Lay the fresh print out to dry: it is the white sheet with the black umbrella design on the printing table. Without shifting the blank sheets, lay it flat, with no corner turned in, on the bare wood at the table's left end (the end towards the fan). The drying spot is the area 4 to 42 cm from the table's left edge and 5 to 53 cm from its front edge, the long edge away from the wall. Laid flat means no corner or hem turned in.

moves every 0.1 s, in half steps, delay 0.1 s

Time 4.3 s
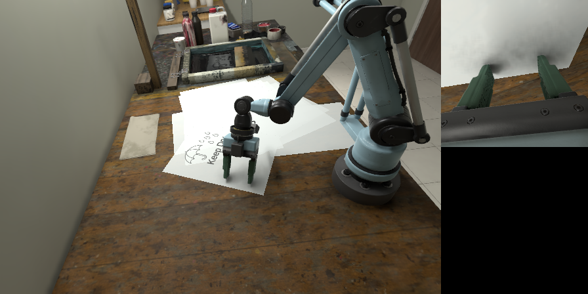C543 R499642364485591461594500465065

R498502458500520500500
R498502458500520500500
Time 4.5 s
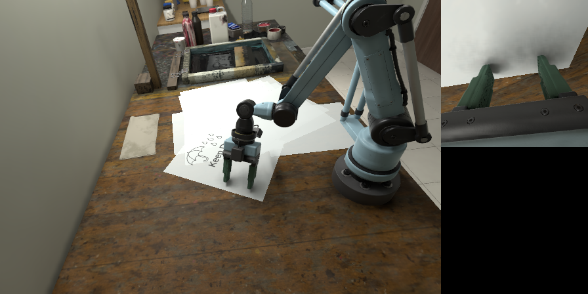C543 R499642360483591462591500459065

R498502458500520500500
R498502458500522500500
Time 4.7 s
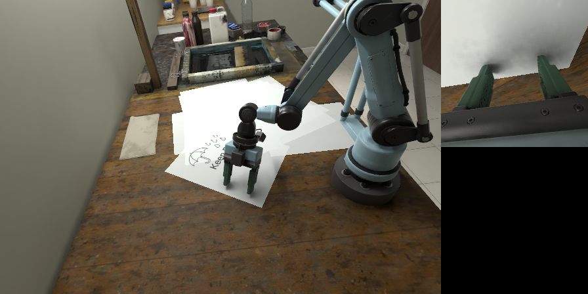C543 R499642356480591463588500453065

R498502458500522500500
R500502458498522501500
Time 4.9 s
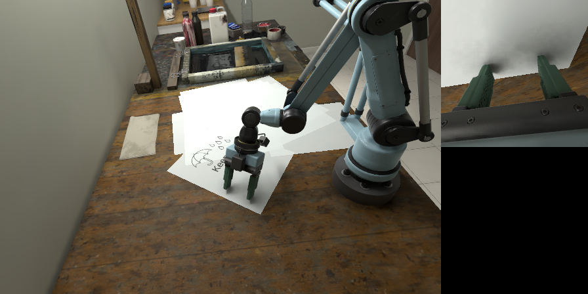C543 R499642352478591465584500446065

R502502457498522501500
R503502459500522500500
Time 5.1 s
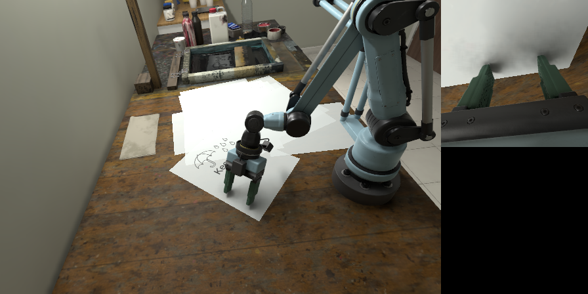C543 R499642348475591466580500440065

R501502460500522500500
R503502459500522500500
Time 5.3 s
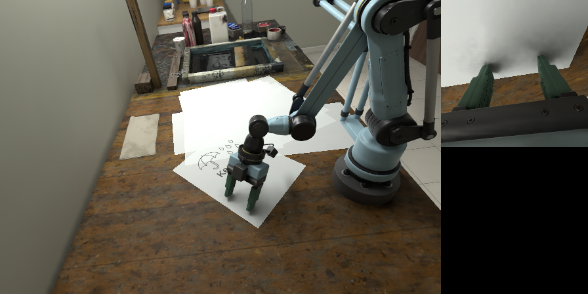C543 R499642344473591469576500434065

R503502459498524501500
R505502460500524500500
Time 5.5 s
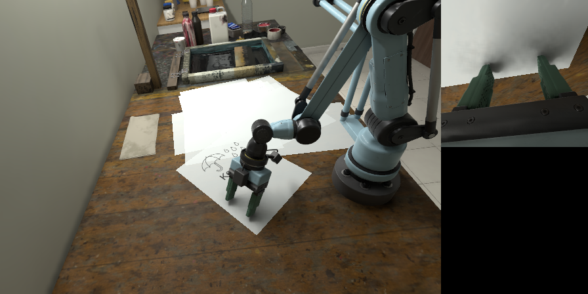C543 R499642341471591470572500430065

R505502460500524500500
R505502460500526500500
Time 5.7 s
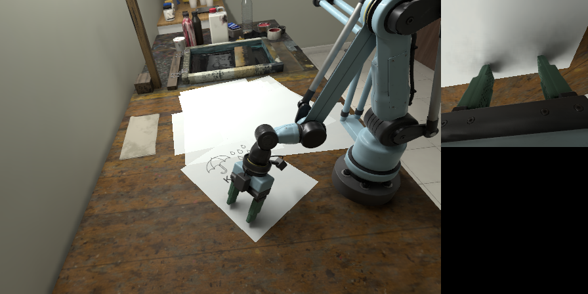C543 R500642336468591473564500423065

R505502460498526501500
R507502459498526501500
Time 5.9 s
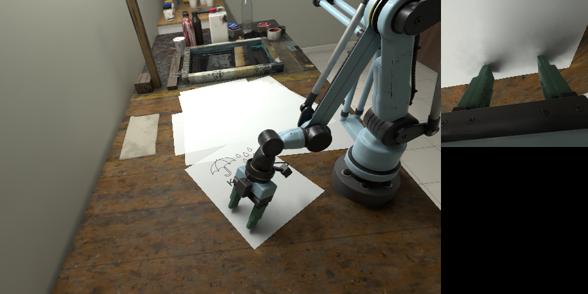C543 R500642332466591476557500418065

R510502461500526500500
R510502461500528500500
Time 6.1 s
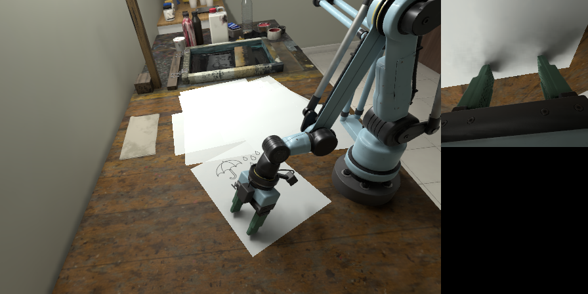C543 R501642329463591479550500413065

R510502461500528500500
R510502463498528501500
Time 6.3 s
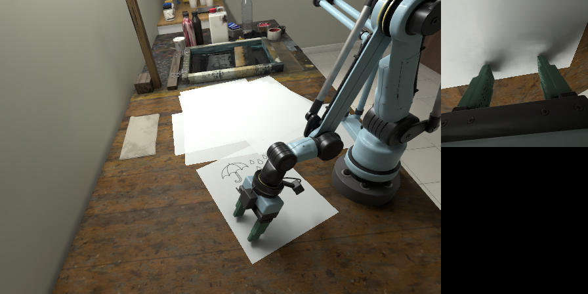C543 R502642325462591483541500409065

R512502462500530500500
R512502462500530500500
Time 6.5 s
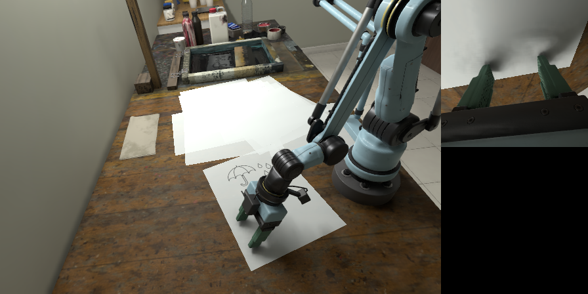C543 R503642321460591486532500405065

R513502464500530500500
R512502468498528501500
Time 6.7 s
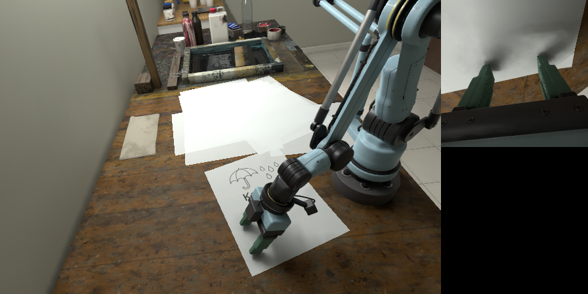C543 R504642318459591491523500403065

R512502473500524500500
R509502478500518500500
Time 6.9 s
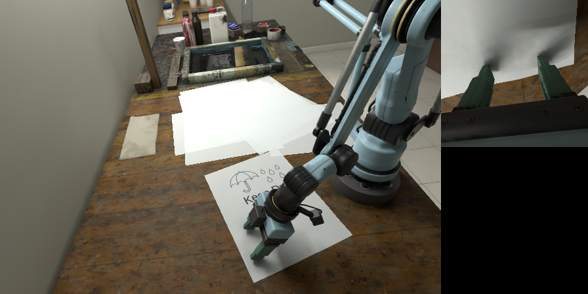C543 R506642315458591494513500401065

R506502485500512500500
R502502493
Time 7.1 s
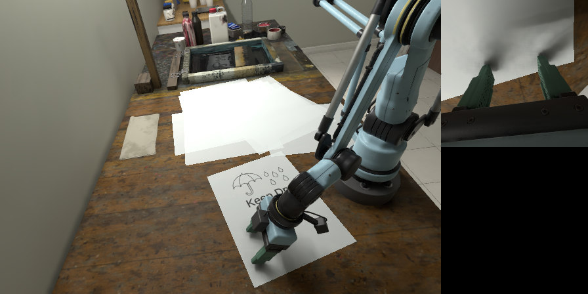C543 R506642313458591497509500400065

hold
hold
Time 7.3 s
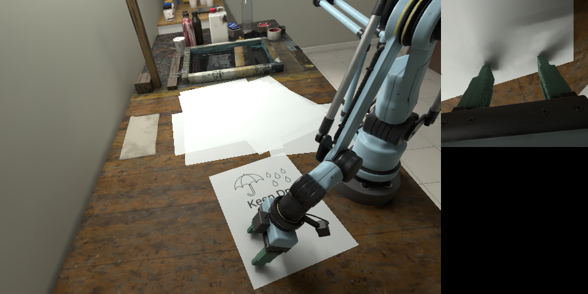C543 R507642312457590498506500400065

R499502498500504500500
R501502497500508500500
